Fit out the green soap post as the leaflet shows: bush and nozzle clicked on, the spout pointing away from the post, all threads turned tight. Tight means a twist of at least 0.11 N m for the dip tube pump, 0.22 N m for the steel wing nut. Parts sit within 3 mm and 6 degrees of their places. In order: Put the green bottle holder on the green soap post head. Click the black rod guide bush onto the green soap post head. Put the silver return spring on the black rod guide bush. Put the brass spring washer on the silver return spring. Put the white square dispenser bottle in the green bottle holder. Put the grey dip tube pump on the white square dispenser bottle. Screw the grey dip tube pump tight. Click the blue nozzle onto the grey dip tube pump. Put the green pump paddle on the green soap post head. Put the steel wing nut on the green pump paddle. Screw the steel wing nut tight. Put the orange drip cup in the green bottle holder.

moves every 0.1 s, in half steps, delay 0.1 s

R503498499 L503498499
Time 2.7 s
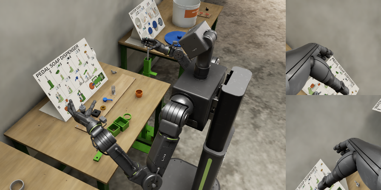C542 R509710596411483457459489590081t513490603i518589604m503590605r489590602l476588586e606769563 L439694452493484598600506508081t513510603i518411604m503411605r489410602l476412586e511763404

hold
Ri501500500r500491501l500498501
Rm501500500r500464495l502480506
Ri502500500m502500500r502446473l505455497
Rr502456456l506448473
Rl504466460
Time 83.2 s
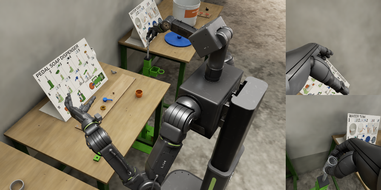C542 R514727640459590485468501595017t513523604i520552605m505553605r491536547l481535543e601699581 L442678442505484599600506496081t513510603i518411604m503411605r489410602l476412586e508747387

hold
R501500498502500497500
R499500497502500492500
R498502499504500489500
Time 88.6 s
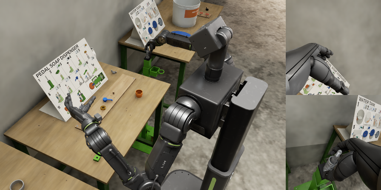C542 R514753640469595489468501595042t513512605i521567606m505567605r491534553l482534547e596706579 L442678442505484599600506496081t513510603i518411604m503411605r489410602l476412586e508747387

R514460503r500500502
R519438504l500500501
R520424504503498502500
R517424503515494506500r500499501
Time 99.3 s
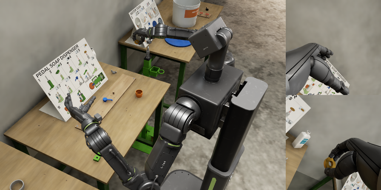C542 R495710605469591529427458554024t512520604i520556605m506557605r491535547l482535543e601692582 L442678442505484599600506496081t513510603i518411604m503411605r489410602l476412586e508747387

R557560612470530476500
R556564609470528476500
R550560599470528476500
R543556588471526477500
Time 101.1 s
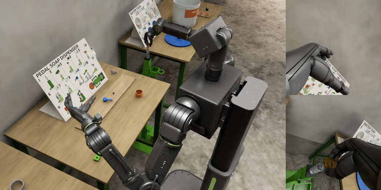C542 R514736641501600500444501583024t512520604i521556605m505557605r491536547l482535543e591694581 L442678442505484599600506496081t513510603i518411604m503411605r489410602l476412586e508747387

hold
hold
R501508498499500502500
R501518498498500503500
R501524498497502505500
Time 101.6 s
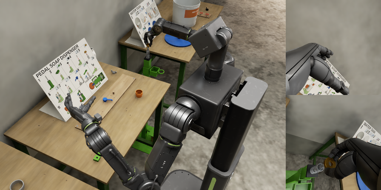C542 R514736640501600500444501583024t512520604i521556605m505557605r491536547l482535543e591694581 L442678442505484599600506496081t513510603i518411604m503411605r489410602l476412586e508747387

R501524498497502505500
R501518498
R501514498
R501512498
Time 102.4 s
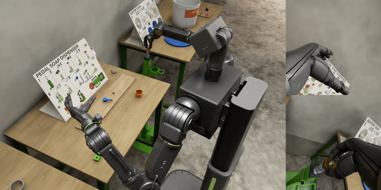C542 R513742640498600498445500583024t512520604i521556605m505557605r491536547l482535543e591697581 L442678442505484599600506496081t513510603i518411604m503411605r489410602l476412586e508747387

hold
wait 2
R501508498
R501518498e494504499
R501522498e494502499
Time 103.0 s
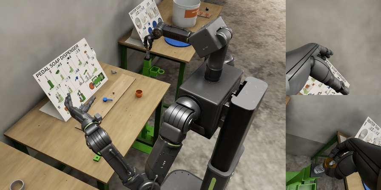C542 R514742640498600498445500583024t512520604i521556605m505557605r491536547l482535543e591697581 L442678442505484599600506496081t513510603i518411604m503411605r489410602l476412586e508747387

R503518499
R503510499
hold
hold
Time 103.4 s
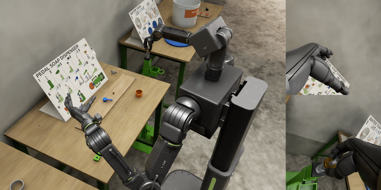C542 R514746640498600498445500583024t512520604i521556605m505557605r491536547l482535543e591698581 L442678442505484599600506496081t513510603i518411604m503411605r489410602l476412586e508747387

R501500498
Rt501515496i498493498
hold
Rt500508498i499497499m500496498
Rt500501500i501500500m500500501
Rt500499500i501501500m500501500
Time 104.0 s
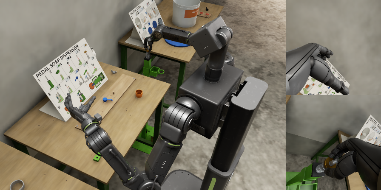C542 R513746640498600498445500583025t512519604i520556605m505557605r491536547l482535543e591698581 L442678442505484599600506496081t513510603i518411604m503411605r489410602l476412586e508747387

Rt500499500i501502500m500502500
Rt500498500i500502500m500502500
Rt500498500i500503500m500503500
Rt500492500i500509500m500508500r500499503l500500502
Rt500493500i499509500m500508500l500499502
Rt500495500r500498506l500498505
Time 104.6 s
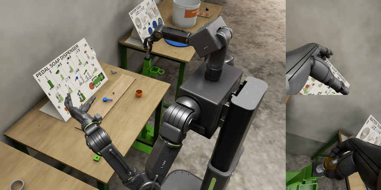C542 R513746640498600498445500583033t512516605i521561605m505562605r491536547l482535543e591698581 L442678442505484599600506496081t513510603i518411604m503411605r489410602l476412586e508747387

Rr500500504l500499503
Rr500500503
Rr500500502l501500501
R503488499l501500501
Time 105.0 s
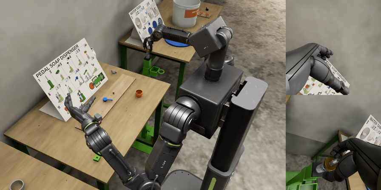C542 R513746640498600498445500583045t512510604i520568605m505568605r491535553l481533547e591698581 L442678442505484599600506496081t513510603i518411604m503411605r489410602l476412586e508747387

R503468499r500500502
R503444499499500502500l500500501
R504422497500502504500r500500501l500500501
R518418505500508512500r500499501l500500501
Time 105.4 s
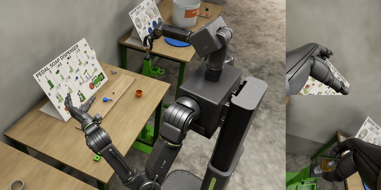C542 R514741640497600498445500583045t512510605i520568605m505568605r491535555l482533548e592696581 L442678442505484599600506496081t513510603i518411604m503411605r489410602l476412586e508747387

R541424521503514520500l500500501
R566440534503520527500
R581458543502526533500
R592470549502528538500
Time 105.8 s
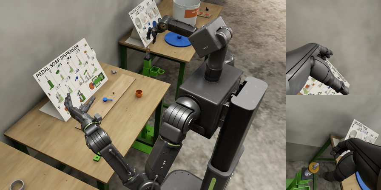C542 R518730643488599500451495587045t512510605i520568605m505568605r491534556l482533549e599693582 L441678442505484599600506496081t513510603i518411604m503411605r489410602l476412586e508747387

R600474555503530540500
R605478558504528539500
R602478555503526536500
R588482547503522531500
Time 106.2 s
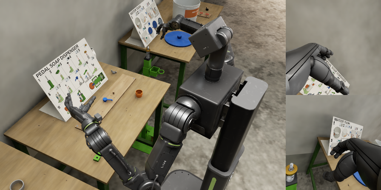C542 R533726652468595505468484593045t512510605i520568605m505568605r491534556l482533549e614693580 L442678442505484599600506496081t513510603i518411604m503411605r489410602l476412586e508747387

R567486535503518524500
R545492523503512515500
R524494511
hold
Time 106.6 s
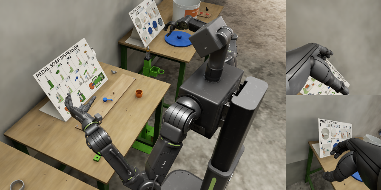C542 R545723659455589510481479596045t512510605i520568605m505568605r491534556l482533549e622692578 L442678442505484599600506496081t513510603i518411604m503411605r489410602l476412586e508747387

hold
hold
B500500501
B502500508
B506499520
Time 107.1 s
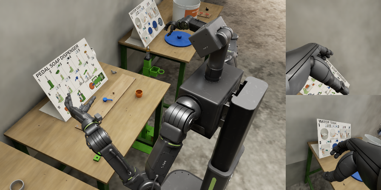C542 R545723660454588511482478596045t512510605i520568605m505568605r491534556l482533549e623692578 L442678442504484599600506497081t513510603i518411604m503411605r489410602l476412586e508747387

B511498535
B515498548
B519498559
B521498567
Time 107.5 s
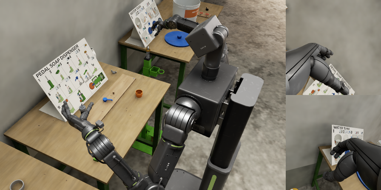C542 R518723658453588506471478593045t512510605i520568605m505568605r491534556l482533549e608692584 L440678430493484598599506508081t513510603i518411604m503411605r489410602l476412586e512747383

B522498572
B523498574
B522498572
B521498568
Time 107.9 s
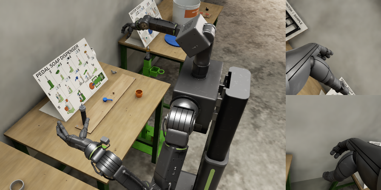C542 R475723647453588497454478586045t512510605i520568605m505568605r491534556l482533549e573692593 L440678409475484595596506526081t513510603i518411604m503411605r489410602l476412586e520747376

B518498560
B515498549
B511499536
B507499522
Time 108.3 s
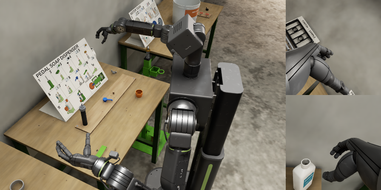C542 R432723628454588488438478576045t512510605i520568605m505568605r491534556l482533549e542691594 L445678388457484589589506544081t513510603i518411604m503411605r489410602l476412586e529747371

B503500509
hold
hold
hold
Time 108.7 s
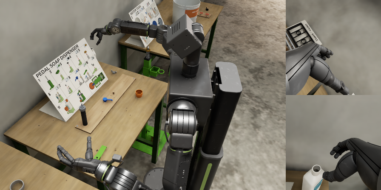C542 R427723625454588487436478574045t512510605i520568605m505568605r491534556l482533549e535691593 L446678385455484588588506547081t513510603i518411604m503411605r489410602l476412586e531747370

hold
hold
hold
hold
R497506496495502497500t501502500i500499500m501499500
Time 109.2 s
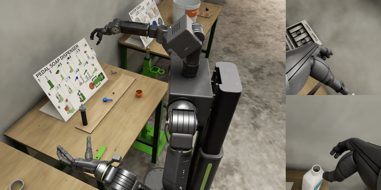C542 R427723625455588487436478574045t512510605i520568605m505568605r491534556l482533549e535692593 L446678385455484588588506547081t513510603i518411604m503411605r489410602l476412586e531747370

R491516491489502491500t501506500i500497500m500497500r500500499
R484526487481504485500t500501500i500499500m500499500r500501500
R479534484477506480500r500501500
R478538481478506481500t500498500r500500501
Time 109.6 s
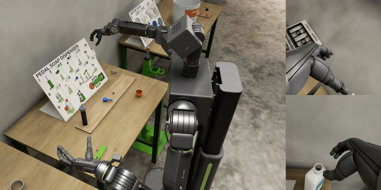C542 R426725624458589482436485576039t513514605i520566605m505566605r491534555l482533549e532692593 L446678385455484588588506547081t513510603i518411604m503411605r489410602l476412586e531747370

R480538482483506486500
R483538481
R485534485496502495500
R492524489r500500499
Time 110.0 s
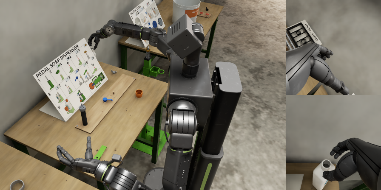C542 R423731622464590474438498578042t513512605i520566605m505566605r492534556l482533550e524695590 L446678385455484588588506547081t513510603i518411604m503411605r489410602l476412586e531747370

hold
R499504497500500500500
hold
hold
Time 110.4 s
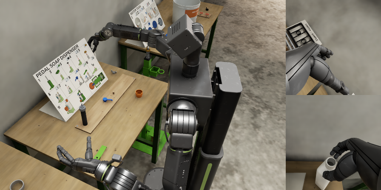C542 R421735620466590473438500579042t513512605i520566605m505566605r492534555l482533550e523696589 L446678385455484588588506547081t513510603i518411604m503411605r489410602l476412586e531747370

hold
Rt500505500i500495500m500495500
hold
Rt500505500i500495500m500495500
Rt500505500i500495500m500495500
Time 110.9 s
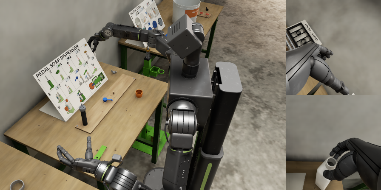C542 R421735620466590473438500579038t513514605i520564605m505564605r492534555l482533550e522696589 L446678385455484588588506547081t513510603i518411604m503411605r489410602l476412586e531747370

Rt500504500i500495500m500495500
Rt500504500i500495500m500495500
Rt500505500i500495500m500495500
Rt500505500i500495500m500495500
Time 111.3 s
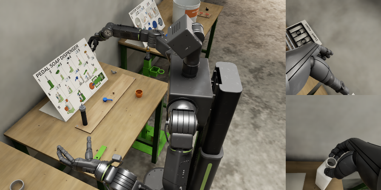C542 R421735620466590473438500579025t513520605i520557605m505557605r492534555l482533550e522696589 L446678385455484588588506547081t513510603i518411604m503411605r489410602l476412586e531747370

Rt500505500i500495500m500495500
Rt500500499i500494500m500500499
Rt500506498i499498499m500497498
Rt501513496i499496498m500495497r500500498l501500498
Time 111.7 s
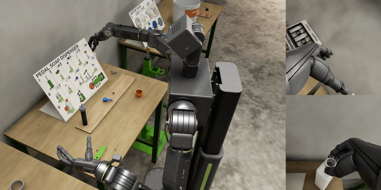C542 R421735620466590473438500579020t513521605i520553606m505554606r492534555l482533550e522696589 L446678385455484588588506547081t513510603i518411604m503411605r489410602l476412586e531747370

hold
Rm500495499r500500497
R504486497t501511498l500500498
R504468497i499495499r500500498
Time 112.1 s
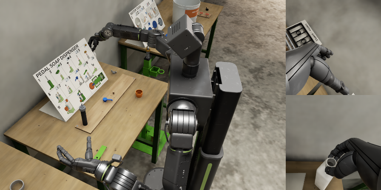C542 R421735620466590473438500579018t513523604i520553605m505554605r492534553l482533548e522696589 L446678385455484588588506547081t513510603i518411604m503411605r489410602l476412586e531747370

R511446497503502504500t501510498r500500498l500500498
R525430496509506512500
R556430490513512514500r500500498l501501498
R595446486513518514500
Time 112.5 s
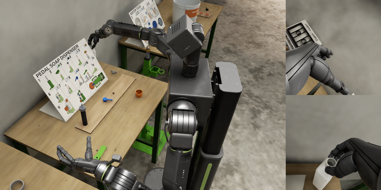C542 R422729620464590475439497579018t513523605i520554606m505554605r492534551l482533546e525694590 L446678385455484588588506547081t513510603i518411604m503411605r489410602l476412586e531747370

R625468480509522509500t501512497i499493498m500493497r500500498l500501498
R641484478506522506500t501514496m500492497r500501498
R642492476503520502500t501515496
R634498476502518501500l500501499
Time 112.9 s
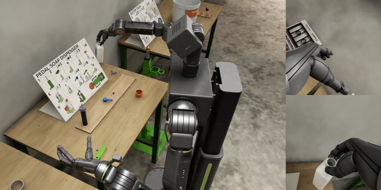C542 R439722618455588486449488585018t513523605i520553606m505554605r492534549l482534544e546687595 L446678385455484588588506547081t513510603i518411604m503411605r489410602l476412586e531747370

R615500479502514501500r500501499e604448489
R588500485500510500500
R560500490
R532502495498504499500
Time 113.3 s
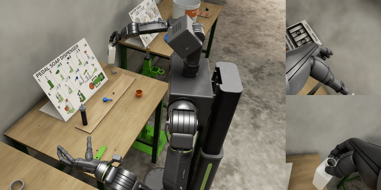C542 R458721615453588492457485589017t513524605i520553606m505554605r492535548l482535543e564678594 L446678385455484588588506547081t513510603i518411604m503411605r489410602l476412586e531747370

R515500497
hold
hold
hold
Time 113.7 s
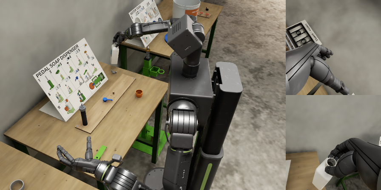C542 R462722614453588492459486590017t513524605i520553606m505554605r492535547l482535543e567676593 L446678385455484588588506547081t513510603i518411604m503411605r489410602l476412586e531747370

hold
R503490499e500492500 L503492499e500492500
R503478499e500478500 L503478499e500480500
R503462499e500462500 L503462499e500462500
R503446499e500450500 L504446497e499450497
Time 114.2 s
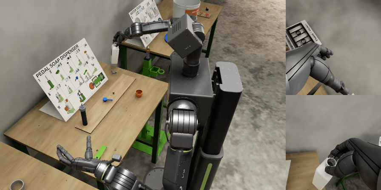C542 R462721614453588492459486590017t513524605i520553606m505554605r492535547l482535543e567675593 L446678385455484588588506547081t513510603i518411604m503411605r489410602l476412586e531746370

R503432499e500444500 L504434497e495440493
R503432499e500444500 L502434497e494440494
R501434498e500444500 L501436498e496440495
R501440498e500444500 L501442498e498442499
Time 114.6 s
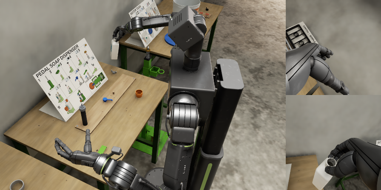C542 R462712614453588492459486590017t513524605i520553606m505554605r492535547l482535543e568667593 L446669385455484588588506547081t513510603i518411604m503411605r489410602l476412586e530737369

R501442498e500444500 L503444499e500444500
R503446499e500444500 L503446499e501446503
R503442499e500444500 L504444497e500444500
R503444499e500444500 L504444497e500446500
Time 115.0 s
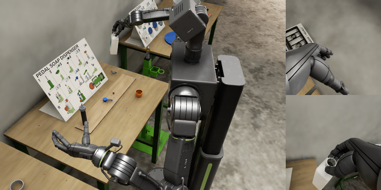C542 R462702614453588492459486590017t513524605i520553606m505554605r492535547l482535543e567658593 L446658385455484588588506547081t513510603i518411604m503411605r489410602l476412586e530728369

R503444499e500446500 L503446499e500446500
R501448498e500448500 L503450499e503448504
R502456497e497448501 L503458499e507452508
R504470497e497462501 L504472497e507466508
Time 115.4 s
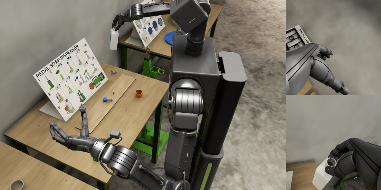C542 R462693615453588492459486590017t513524605i520553606m505554605r492535547l482535543e567649593 L446649385455484588588506547081t513510603i518411604m503411605r489410602l476412586e530719369

hold
R503494499
hold
hold
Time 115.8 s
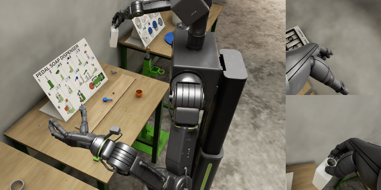C542 R462690614453588492459486590017t513524605i520553606m505554605r492535547l482535543e567644593 L446646385455484588588506547081t513510603i518411604m503411605r489410602l476412586e531715370

hold
L503498499
B498502495
B493506482
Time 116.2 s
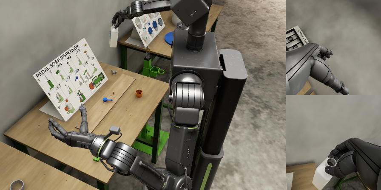C542 R462690615453588492459486590017t513524605i520553606m505554605r492535547l482535543e567644593 L446646385455484588588506547081t513510603i518411604m503411605r489410602l476412586e531715370

B486513465
B480519450
B476523440
B474525434
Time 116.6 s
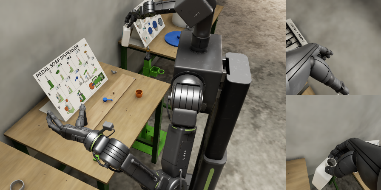C542 R480690618453588496467486594017t513524605i520553606m505554605r492535547l482535543e584644586 L443646392463484592592506538081t513510603i518411604m503411605r489410602l476412586e527715368

B473525434
B476523439
B480519449
B485514463
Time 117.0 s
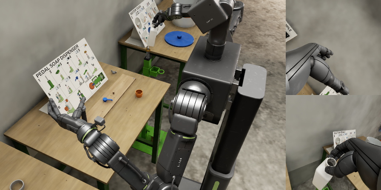C542 R525689618453588507488486598017t513524605i520553606m505554605r492535547l482535543e616644568 L441646403483484597598506518081t513510603i518411604m503411605r489410602l476412586e519715364

B492507480
hold
hold
hold
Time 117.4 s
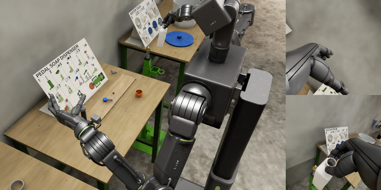C542 R536689616453588509493486599017t513524605i520553606m505554605r492535547l482535543e627644560 L441646407488484598599506513081t513510603i518411604m503411605r489410602l476412586e515715364

hold
hold
R502496497
R494508510500502500500
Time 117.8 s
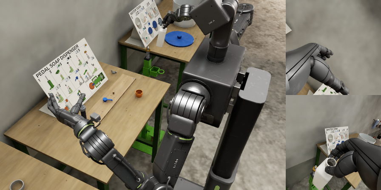C542 R535690617454588509493486599017t513524605i520553606m505554605r492535547l482535543e627644560 L440646408488484598599506513081t513510603i518411604m503411605r489410602l476412586e515715364

R485526526498504499500
R483562534495510497500
R483598534494516494500
R486624529492520493500
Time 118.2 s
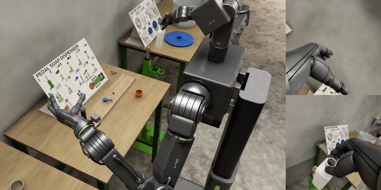C542 R533695621455589509496488599017t513524605i520553606m505554605r492535547l482535543e624646562 L440646407488484598599506513081t513510603i518411604m503411605r489410602l476412586e515715364

R488638521492524493500
R490644517490524492500
R489646519490524492500
R486644524491524491500
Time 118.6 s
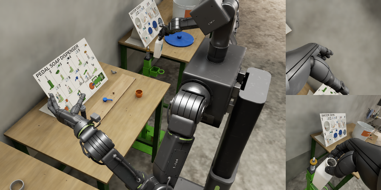C542 R531718625459591509508493599017t513524605i520553606m505554605r492535547l482535543e614654567 L441646407488484598599506513081t513510603i518411604m503411605r489410602l476412586e515715364

R483636530495522493500
R488612521505516498500
R493582508519512504500
R500552496524506506500
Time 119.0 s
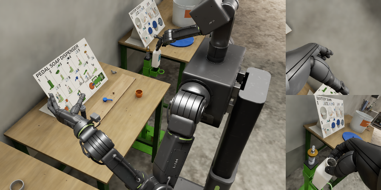C542 R529739630463592512518495598017t513524605i520553606m505554605r492535547l482535543e602665570 L440646408488484598599506513081t513510603i518411604m503411605r489410602l476412586e515715364

R503534486521502507500t501514496i499493497m500492496r499501499
R503518486513500505500
hold
hold
